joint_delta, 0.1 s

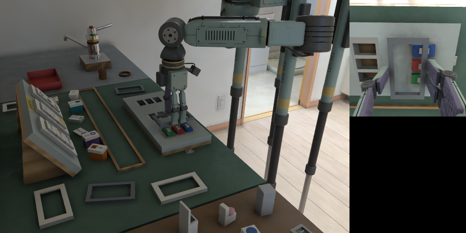R joints -91 101 84 129 -103 -88 -38, 559 159 75, 0 0 -100, 0 100 0, 62. Torso joints 615. Base. Camera 946 974 540, -38 -80 -47, -90 43 0

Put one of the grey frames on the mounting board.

R552510504533496517417489 B500500500
